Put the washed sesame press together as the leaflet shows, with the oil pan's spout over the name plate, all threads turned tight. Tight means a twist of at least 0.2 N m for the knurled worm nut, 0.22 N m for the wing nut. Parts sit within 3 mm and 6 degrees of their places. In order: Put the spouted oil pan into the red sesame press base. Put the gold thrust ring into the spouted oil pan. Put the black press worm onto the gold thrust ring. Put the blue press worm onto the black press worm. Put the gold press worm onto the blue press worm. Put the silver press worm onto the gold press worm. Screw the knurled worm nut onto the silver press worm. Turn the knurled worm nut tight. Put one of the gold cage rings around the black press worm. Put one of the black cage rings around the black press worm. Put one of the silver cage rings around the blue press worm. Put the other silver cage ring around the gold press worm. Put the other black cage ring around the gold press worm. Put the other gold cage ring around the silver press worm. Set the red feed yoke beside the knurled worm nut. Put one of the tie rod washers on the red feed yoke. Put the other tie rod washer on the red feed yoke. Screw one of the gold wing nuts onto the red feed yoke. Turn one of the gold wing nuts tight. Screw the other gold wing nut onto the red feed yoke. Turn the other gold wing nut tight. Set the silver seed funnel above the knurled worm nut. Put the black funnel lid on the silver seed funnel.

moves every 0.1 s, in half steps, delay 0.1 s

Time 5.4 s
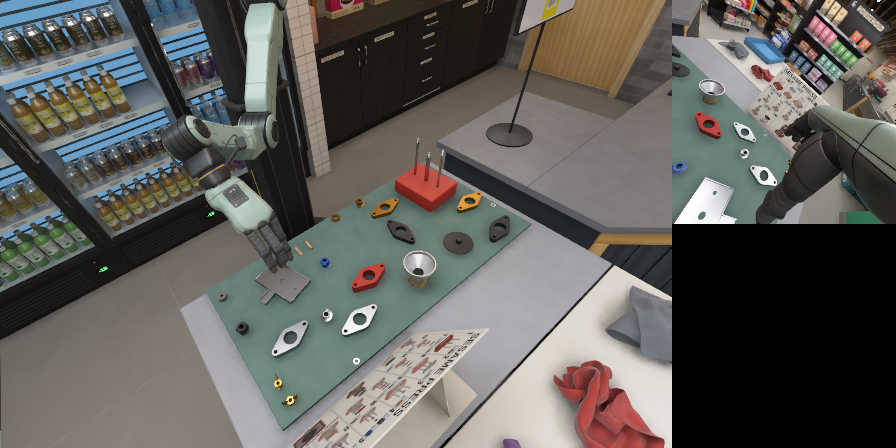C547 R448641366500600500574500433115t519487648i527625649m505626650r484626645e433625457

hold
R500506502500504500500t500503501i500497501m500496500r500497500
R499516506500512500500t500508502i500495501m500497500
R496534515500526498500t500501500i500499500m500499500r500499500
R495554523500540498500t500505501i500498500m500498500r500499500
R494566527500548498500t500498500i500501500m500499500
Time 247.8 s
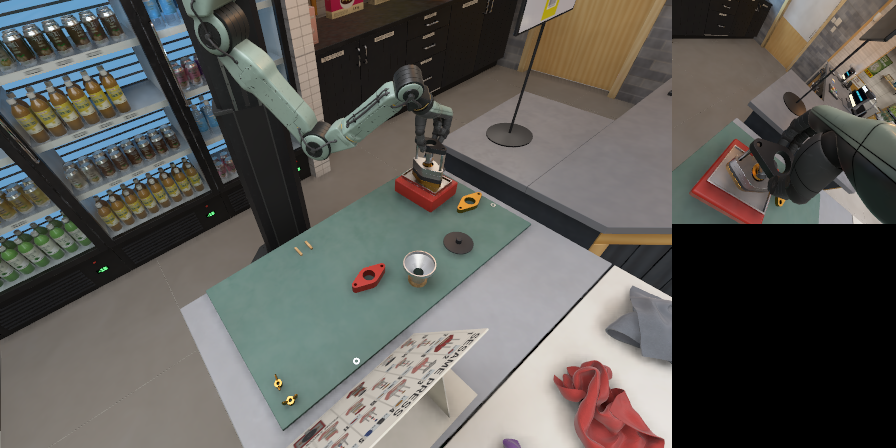C547 R560658477505600494576500565049t519522649i530591650m508591650r487551568e472651480

R498538502
R498550500
R498556500
R500546500
R498530500
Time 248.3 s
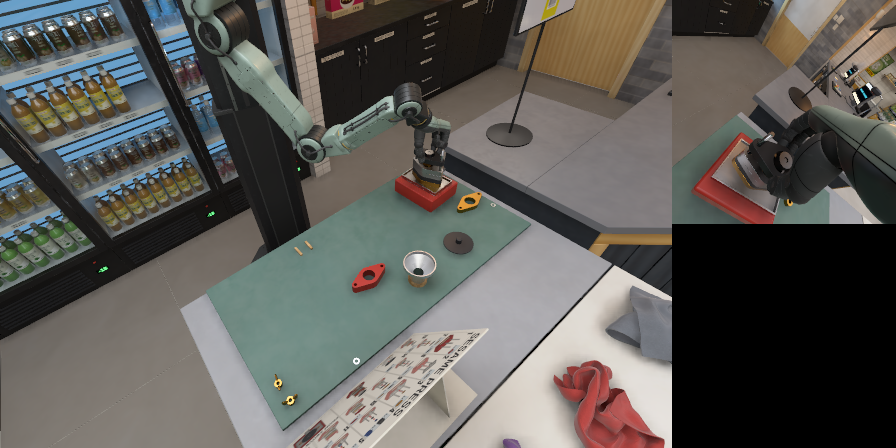C547 R560671477504600494576501565049t519522649i531591650m508591650r487551568e467654482

R498516500
R498506500
hold
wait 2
Rt503538490m499480494
R500500500t501519497i499490499m500490498
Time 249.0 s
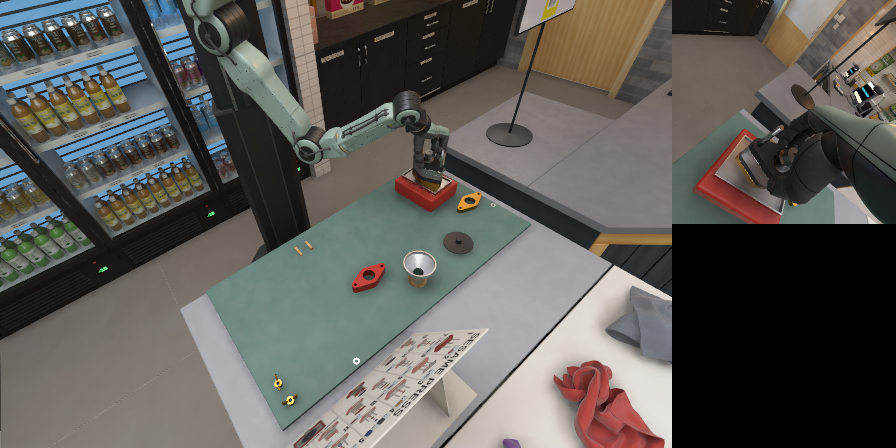C547 R560674477505600494576500565049t519522649i531591650m508591650r487551568e465656482

Rt500500499i500500501m500499500
Rt500500499i500501500m500501500
hold
Rt500501500i500501499m500501499
Rt500500501i500502500m500501500
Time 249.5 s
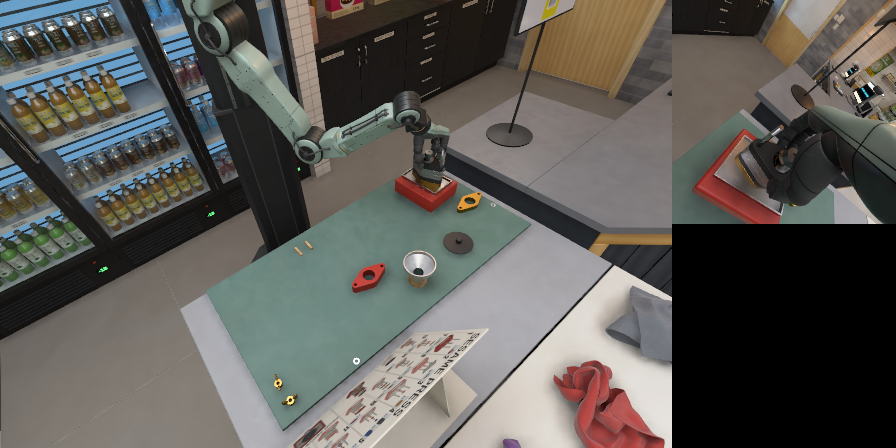C547 R560674477505600494576500565054t519519648i531592650m508592650r487551568e465656482

Rt500496500i500505500m500505500r500499501
Rt500492500i500508500m500508500r500498506
Rr500497508
Rt500497500i500503500m500503500r500498508
Ri500499500m500499500r500500506
Ri500499500m500499500
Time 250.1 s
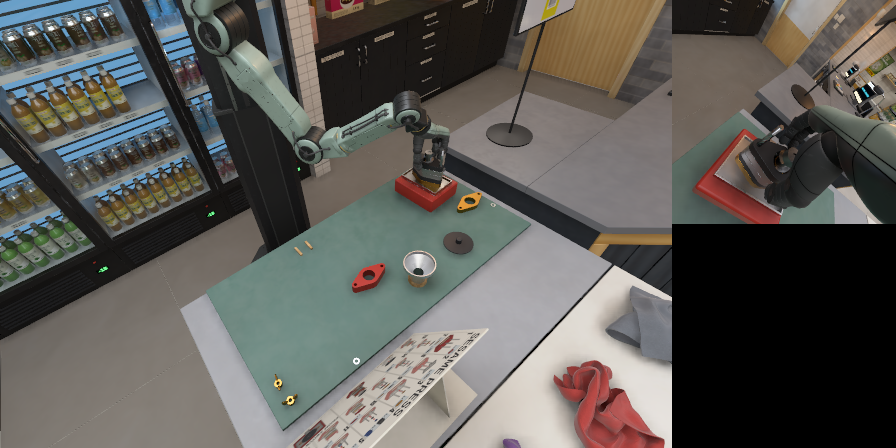C547 R560674477505600494576500565070t519512648i531600650m508600650r487548576e465656482

Rr500500502
hold
hold
R498486500t501498500i500502500m500502500
R498466500t501497500i500503500m500503500
R500440500t500497500
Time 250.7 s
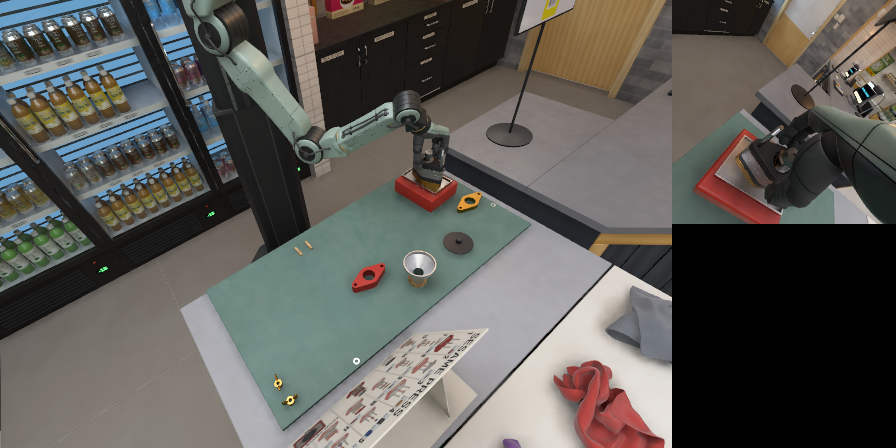C547 R560673477505600494576500565069t519512648i531600650m508600650r487548580e465656482

R500418500
R502404500
R508404497502500500500
R531424490507500495500
R556454480515500488500
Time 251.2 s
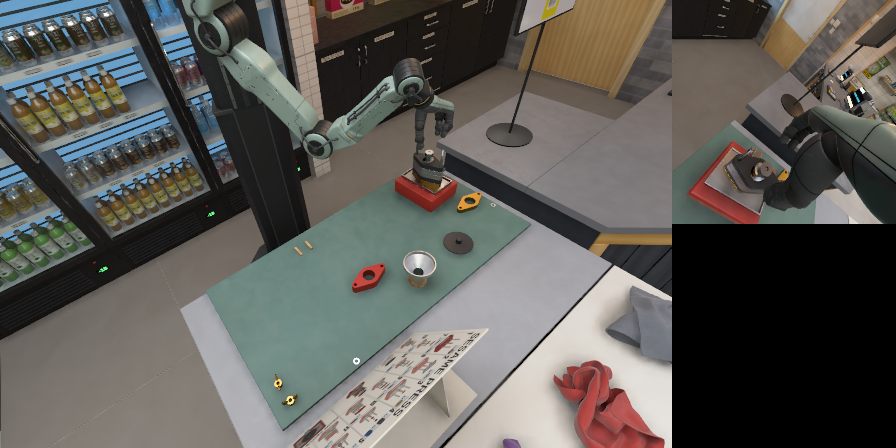C547 R560651477506600494576499565074t519509648i531602650m508602650r487548580e475648479

R577486474522500481500
R589508470525500478500
R591518470525500476500
R589518470523500477500
R583516473521502477500
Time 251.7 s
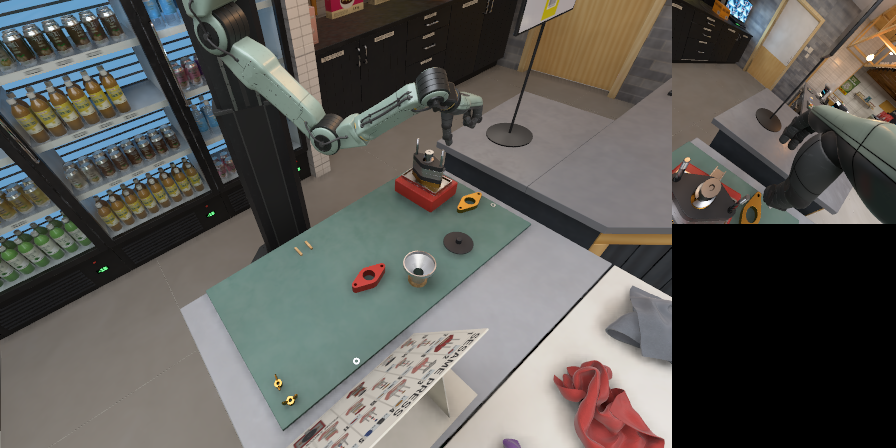C547 R582647471521597513574475563074t519509648i531602650m508602650r487548580e482640471

R575516474519502479500
R562514478516502484500
R545510486512502486500
R525508493507502491500
R510504497
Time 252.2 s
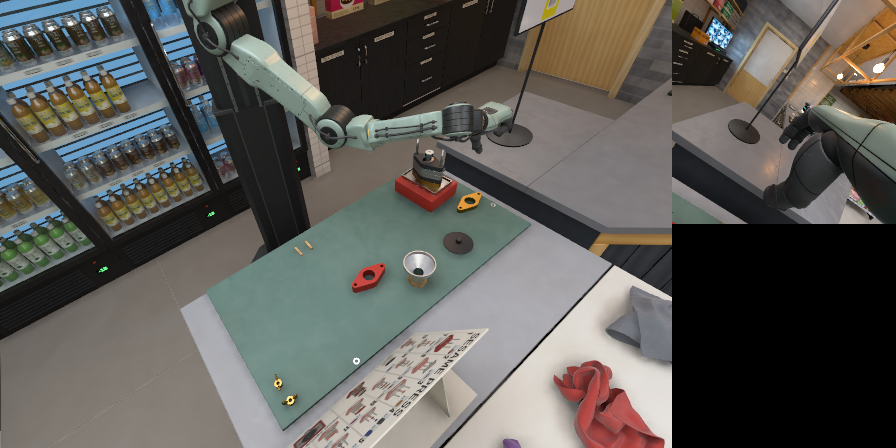C547 R601650466535589530568454557074t519509648i531602650m508602650r487548580e488630465

hold
hold
hold
hold
R502502500
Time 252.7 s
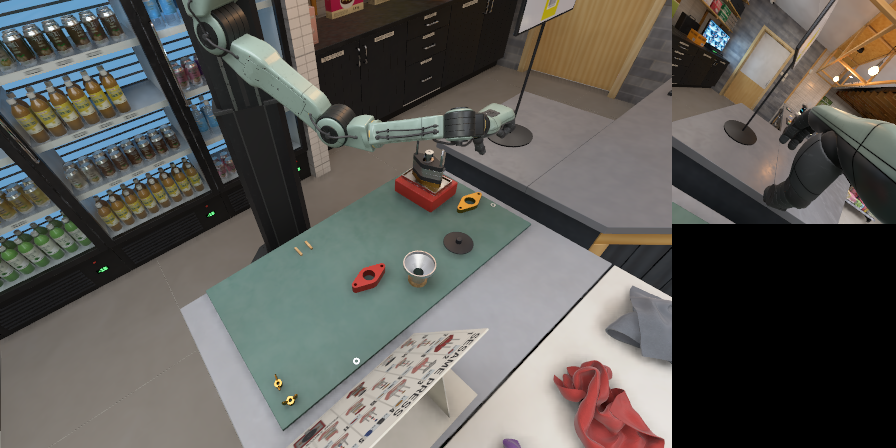C547 R603651466537588530568453556074t519509648i531602650m508602650r487548580e488630464

hold
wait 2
R498502500
R498512500e498514500
R500526500e500526500
R500538500e500538500
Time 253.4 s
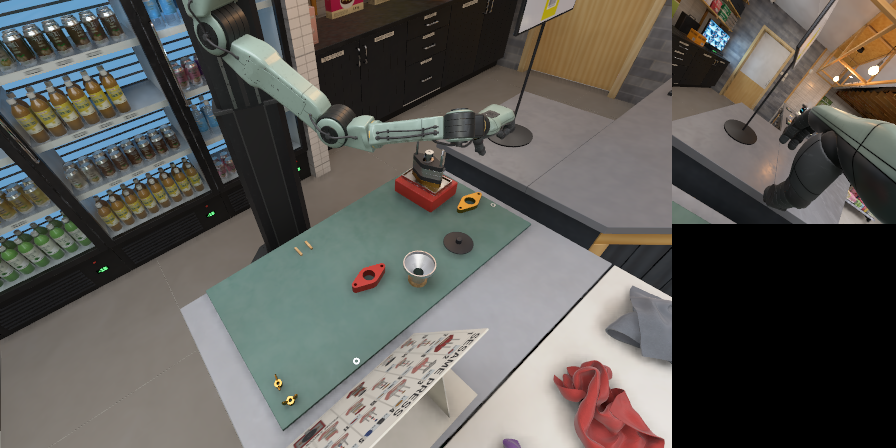C547 R603652466537588530568453556074t519509648i531602650m508602650r487548580e488631464

R502544500e500542500
R500554500e498546500
R500548500e498544500
R498540500e498542500
R500538500e500540500
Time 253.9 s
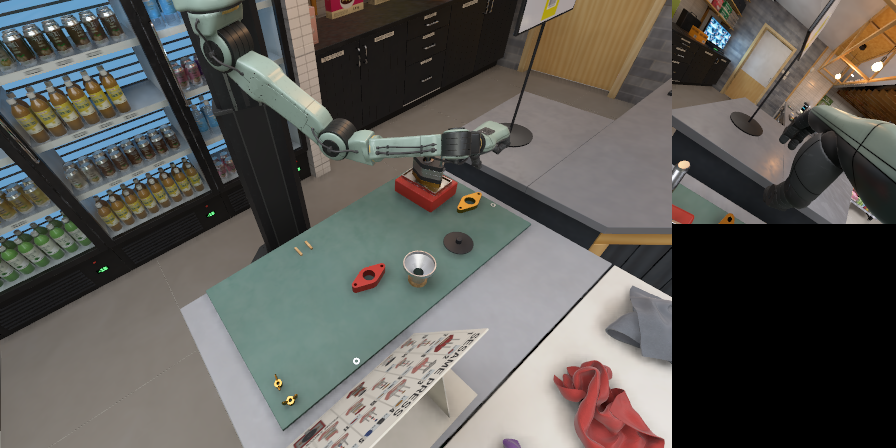C547 R603665466537588530568453556074t519509648i531602650m508602650r487548580e488642465

R500540500e500542500
R500542500e500544500
R500544500e498544500
R498544500e498542500
R498540500e498540500
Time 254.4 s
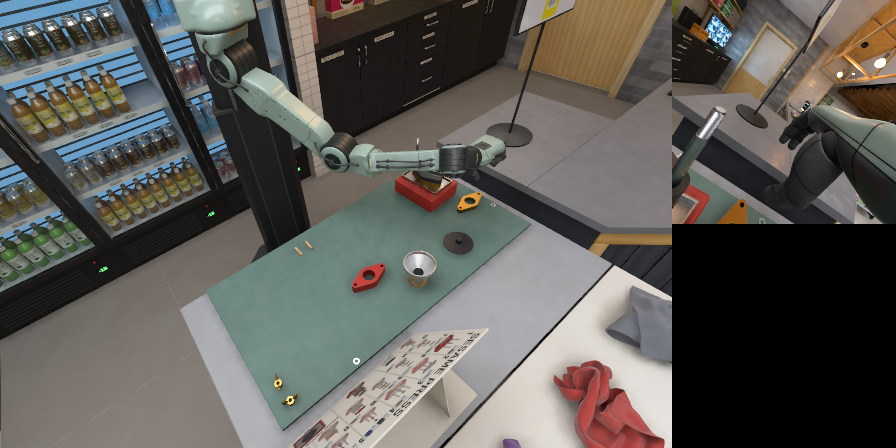C547 R603677466537588530568453556074t519509648i531602650m508602650r487548580e488654465

R500536500e500538500
R500536500e500540500
R500532500e500540500
R500522500e502534498
R500508500
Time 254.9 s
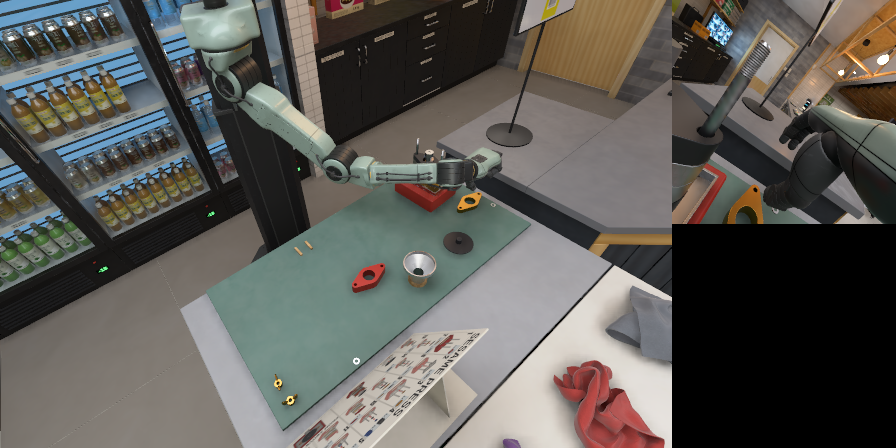C547 R603687466537588530568453556074t519509648i531602650m508602650r487548580e488665465

hold
hold
hold
hold
hold
hold
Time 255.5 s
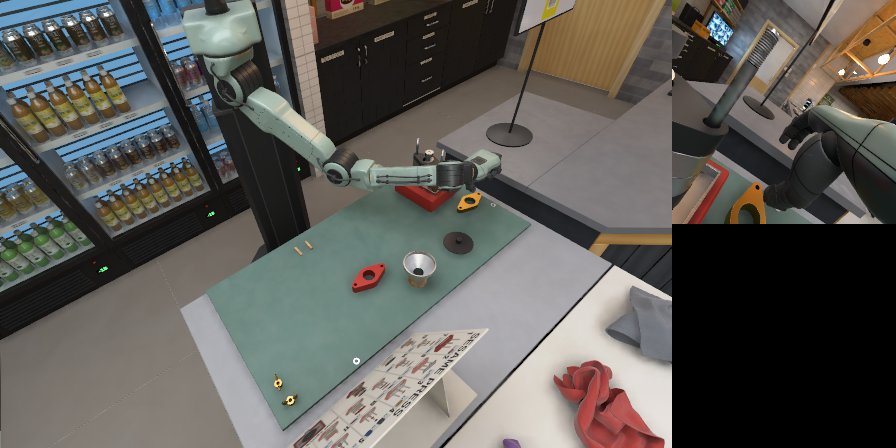C547 R603688466537588530568453556074t519509648i531602650m508602650r487548580e488667464

hold
R500510500
R500522500
R498538500502500498500
R498548500
R500544500
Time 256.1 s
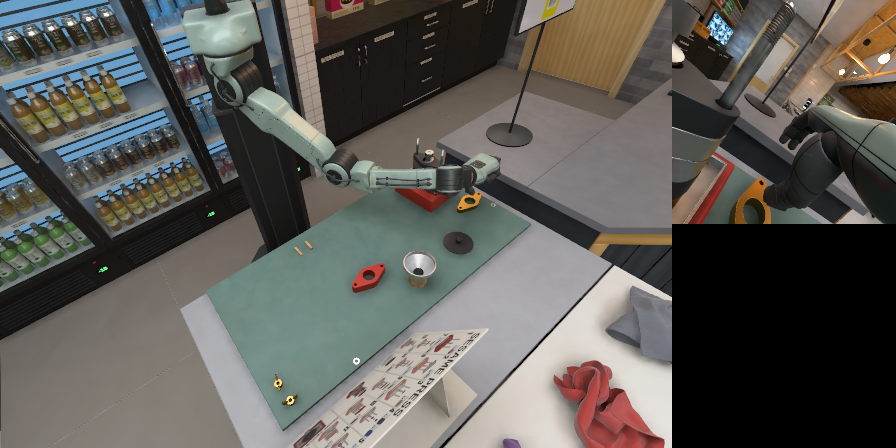C547 R603693466537588530568452556074t519509648i531602650m508602650r487548580e487668465

R500532500
R498524500
R498516498
hold
R500502500
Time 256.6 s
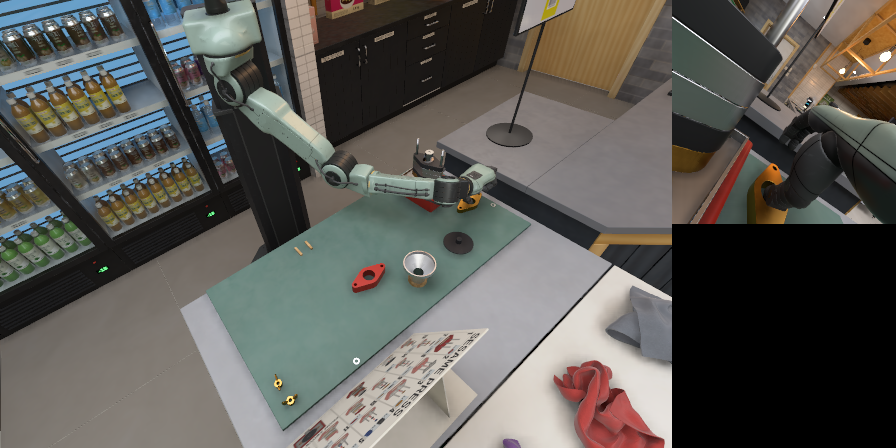C547 R603702466538587531568451555074t519509648i531602650m508602650r487548580e486670465

hold
hold
R503500496
R509498491
R512498484
R516500482
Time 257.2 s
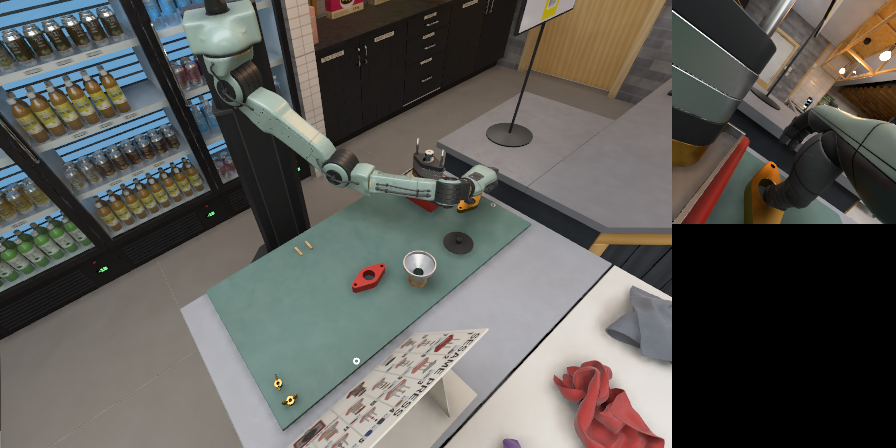C547 R604702465538587531568451555074t520510649i531602650m508602650r487548580e488668464

R515500480
R517500478498500500500
R515500480t495498500
R510500485t494498500
Rt493498500
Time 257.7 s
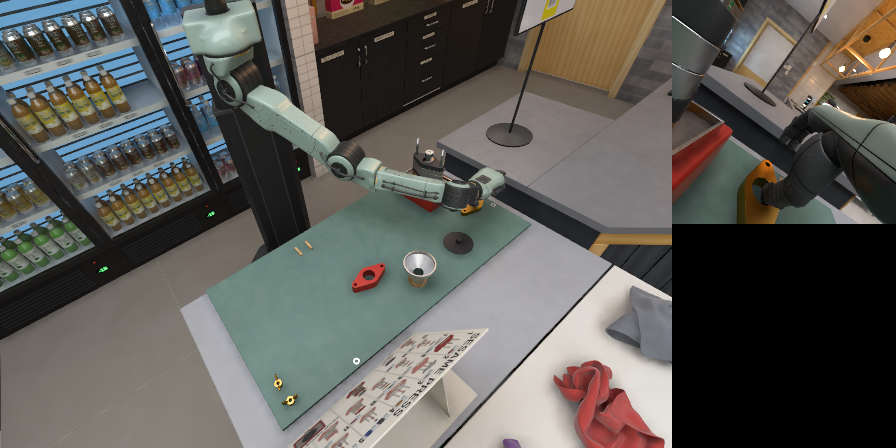C547 R608702460537588531568452555073t523510649i531602650m508602650r487548580e493659461

Rt492498500
R502500498
hold
hold
R500498500t495499499
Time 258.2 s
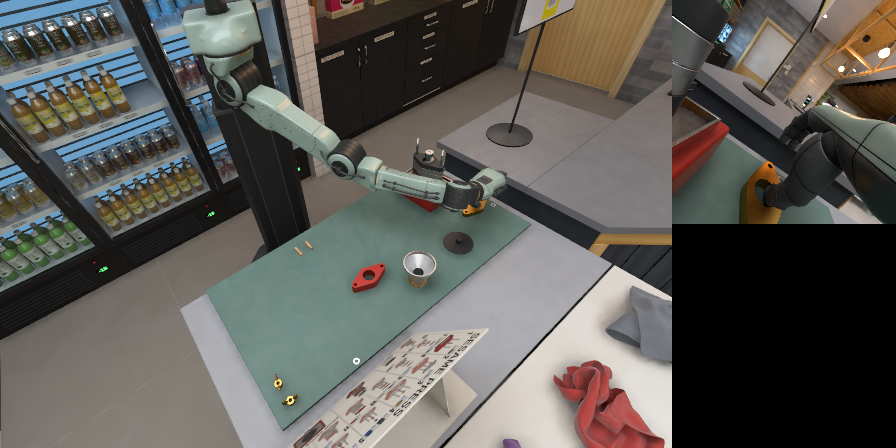C547 R608702459537588530568452555074t519509649i531602650m508602650r487548580e493657460

R496488503
R495474507
R495464507
R497466504500498500500t502501500
R500480500t504501501
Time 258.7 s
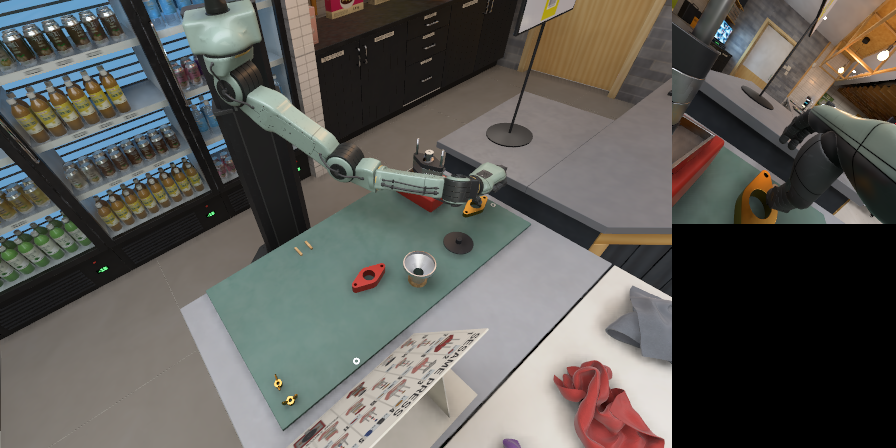C547 R607696460537588530568452556075t515508648i531602650m508602650r487548580e492660461

hold
Rt503501500
hold
hold
hold
R500496500
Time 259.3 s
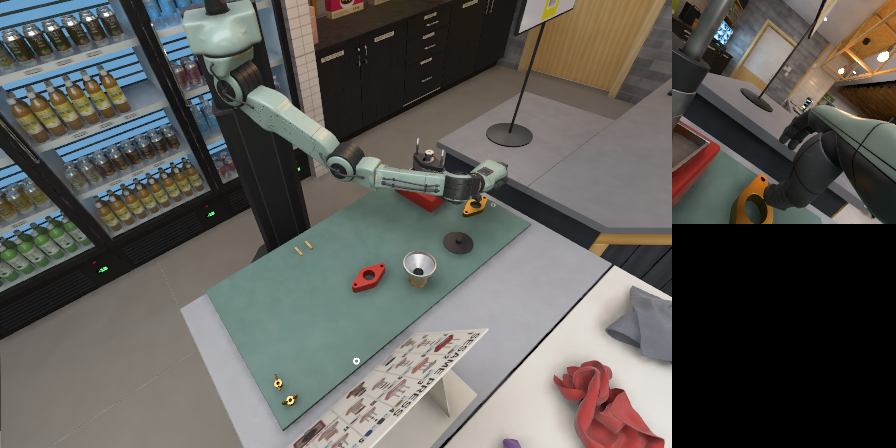C547 R607694460537588530568452556074t520510649i531602650m508602650r487548580e492659461

R500488500e500488500
R498476500e500474500
R498462502e500464500
R498452502e500460500
R500448500e500458500
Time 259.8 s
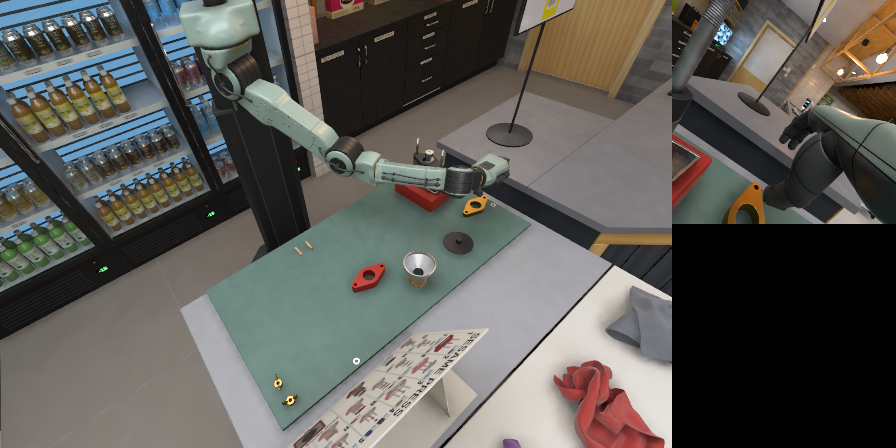C547 R607687461537588530567452556074t520510649i531602650m508602650r487548580e492654461

R500454500e500458500
R500460500e500458500
R500462500e500458500
R500460500e500460500
R500460500e500460500
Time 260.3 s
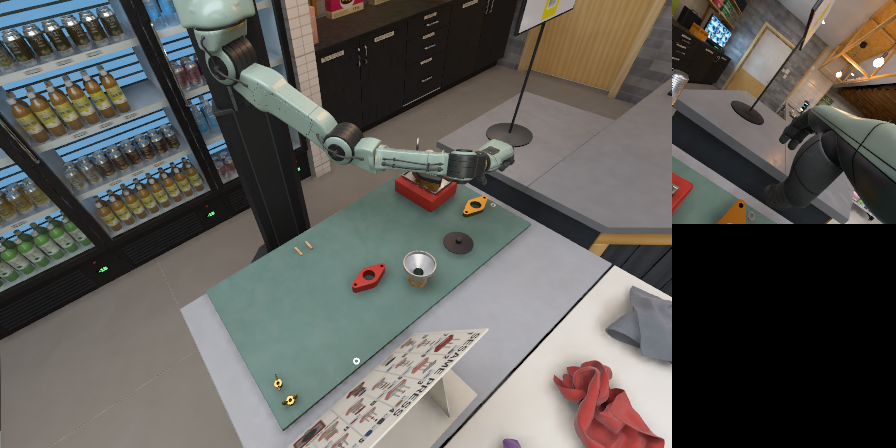C547 R607675460537588530568452556074t520510649i531602650m508602650r487548580e492643461

R500460500e500460500
R500458500e500460500
R498462500e500462500
R498462500e500460500
R500460500e500458500
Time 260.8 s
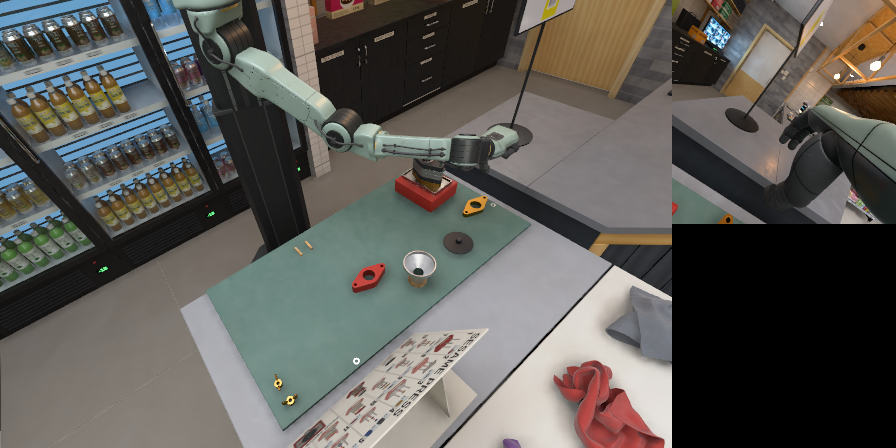C547 R607664461537588530568452556074t520510649i531602650m508602650r487548580e492632461

R500462500e500458500
R500472500e500460500
R500486500e500476500
hold
hold
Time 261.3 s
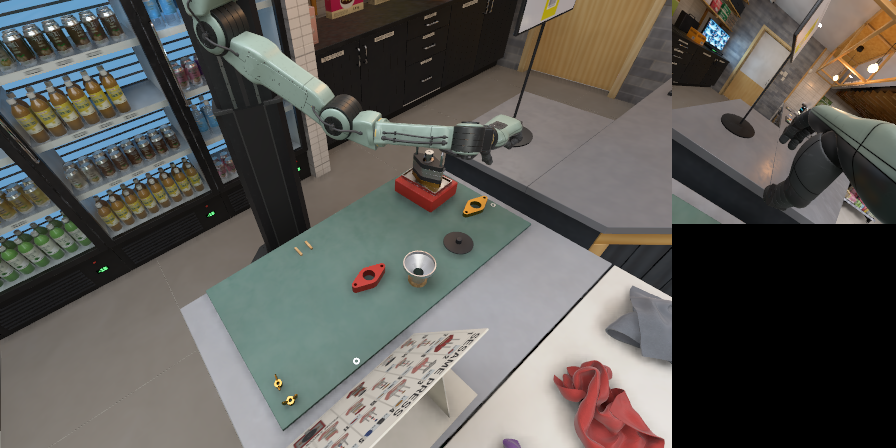C547 R607657461537588530568452556074t520510649i531602650m508602650r487548580e492621461

hold
hold
R498504500500508502500
R496512499501518506500
R494526499500530512500
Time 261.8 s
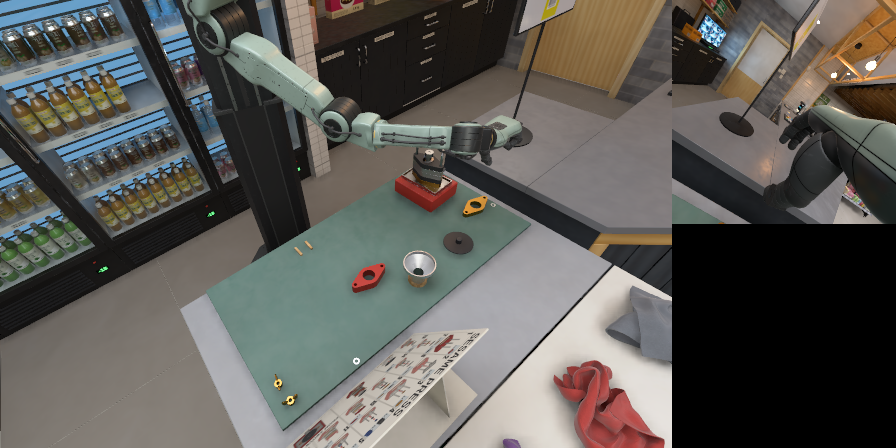C547 R607658460537588529571453553074t520510649i531602650m508602650r487548580e491623461

R494534497498540514500
R492540497498548516500
R492542499498552518500
R492544497498554518500
R492544497498554518500
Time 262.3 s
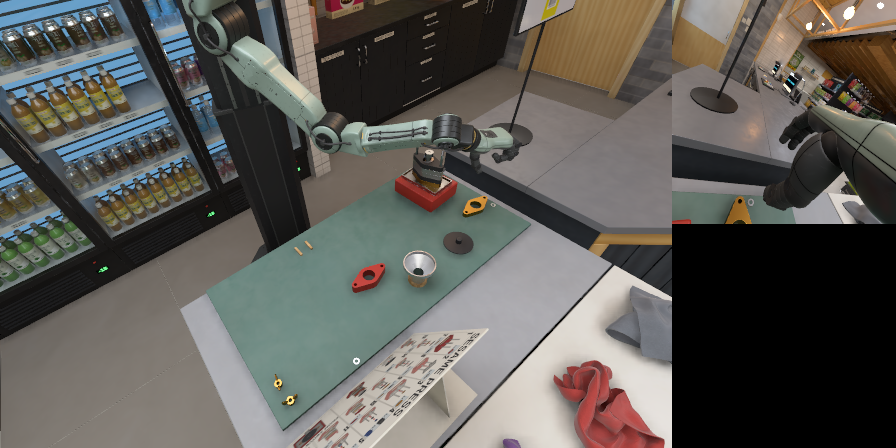C547 R605668459531594514593467518074t520510649i531602650m508602650r487548580e482639471

R492544497498554518500
R493544495496556519500
R493544495497556521500
R494544497497554521500
R496544497497554521500
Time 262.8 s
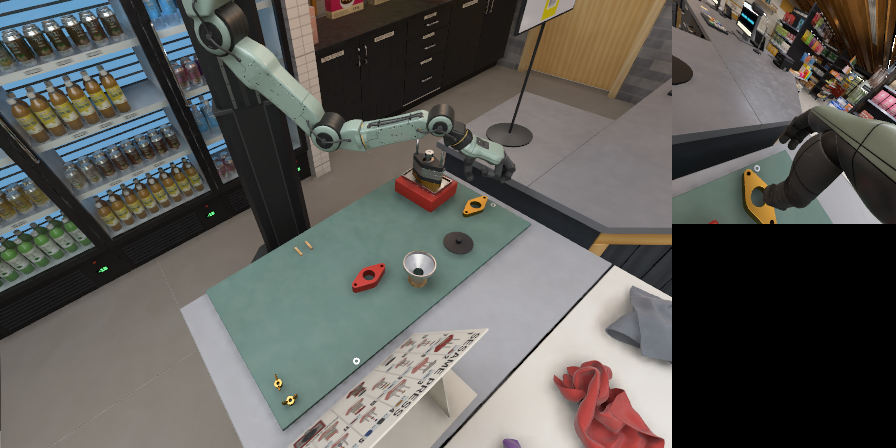C547 R602681457517599501593484468074t520510649i531602650m508602650r487548580e480645482

R495546495497554521500
R495544495496550519500
R495540495498546518500
R496528497498536514500
R496516499497524510500
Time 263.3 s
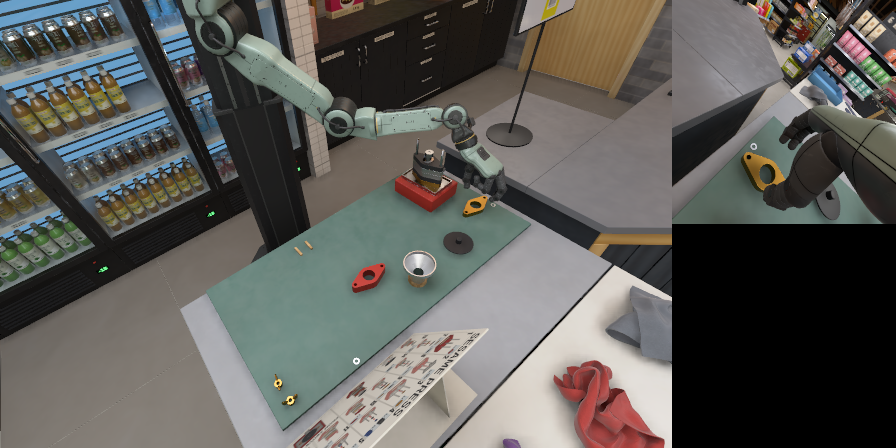C547 R600693455498600497570499428074t520510649i531602650m508602650r487548580e490636488

R496510499499514506500
hold
R498500500498500500500
R500498500
hold
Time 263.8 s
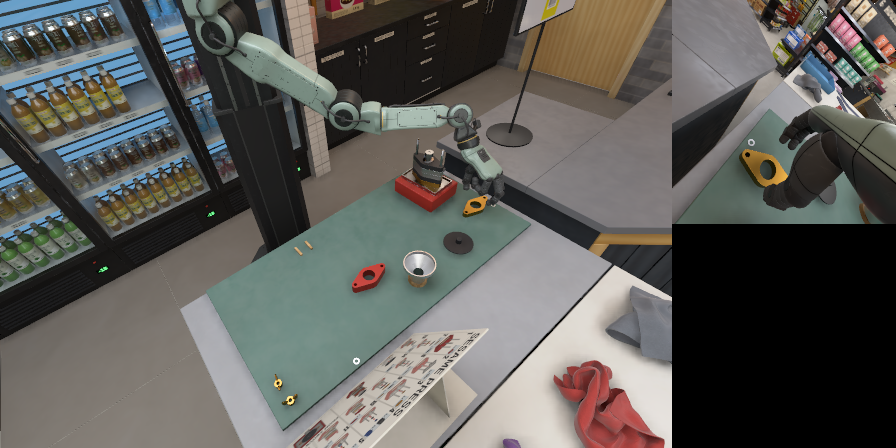C547 R599695455495600495563500423074t520510649i531602650m508602650r487548580e494631490

hold
R500512498
R500526498502498500500
R498542498
R498550498500498500500
R498544498
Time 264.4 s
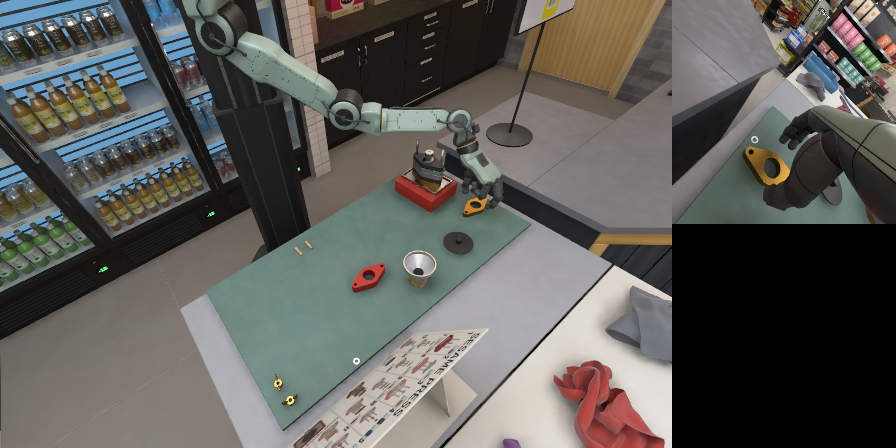C547 R599700455494600496564501423074t520510649i531602650m508602650r487548580e495630489

R500528500
R500514500
hold
hold
Rt500502500i500499500m500498500
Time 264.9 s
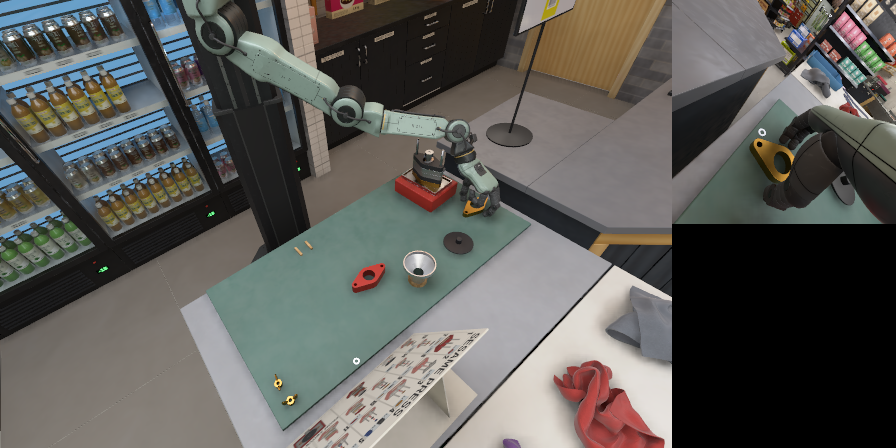C547 R599707455495600496565500424074t520510649i531602650m508602650r487548580e497628489

Rt500505500i500495500m500495500
Rt500505500m500495500
Rt500505500i500495500m500495500
Rt500504500i500495500m500495500
Rt500504500i500495500m500494500
Rt500504500i500495500m500494500
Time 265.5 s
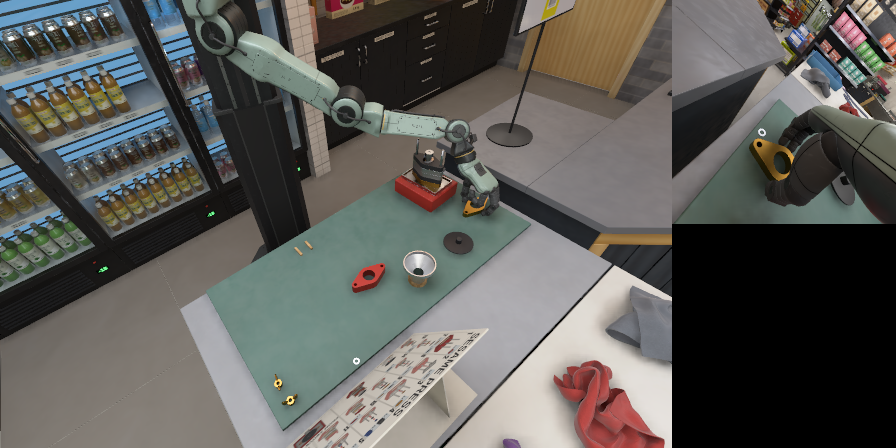C547 R599707455495600496565500424061t520516649i531597650m508595650r487548580e497628489

Rt499504500i500495500m500494500
Rt499499500i500494500m500499500
Ri500494500
Rt500507499i500497499m500495498
Rt502524496i499489498m499487496r500501497
Rt503537491i498482496m499481494r500500496
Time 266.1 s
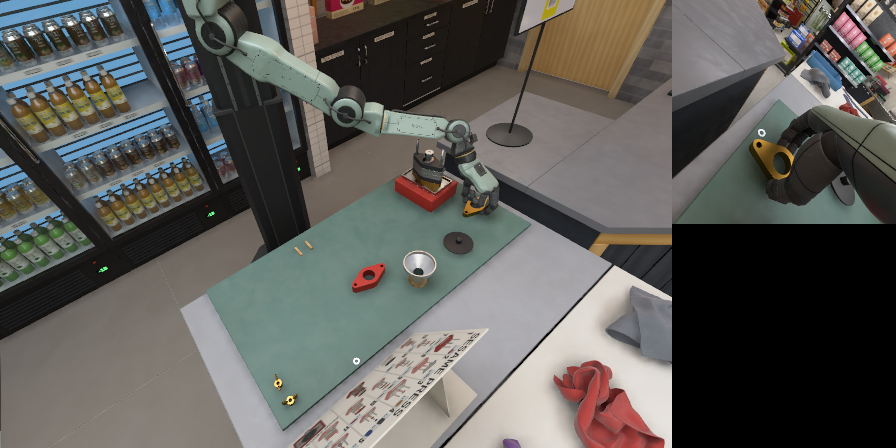C547 R599707454495600496565500424052t519519648i531590650m508590650r487548579e497628489

Rt504540489i498479495m499479493
Rt504540489i498478495m499478493r500500497
Rr500500497
Rr500500497
Rm500479493r500501497
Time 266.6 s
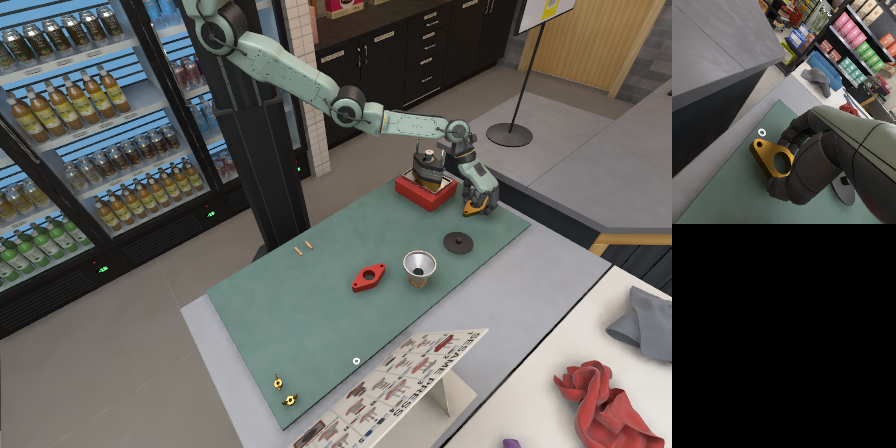C547 R599707454495600496565500424049t519521648i531589650m507589650r487549574e497628489

Rr500501497
R498498500
R498486502t503540488r500501497
R500468502
R497442506
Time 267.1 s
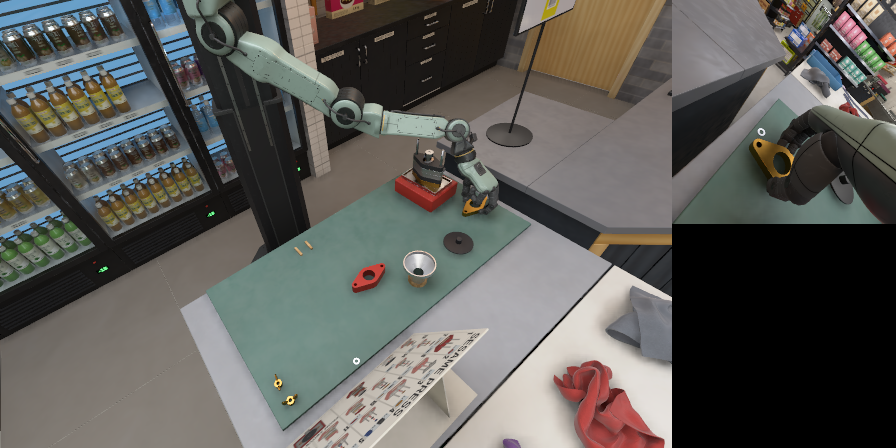C547 R599706455494600496565501424050t520521649i531589650m508589650r487550569e496629489

R491422511r499501499
R486426516500490500500
R485442520500474500500
R483456522500464500500
R479448527500458500500
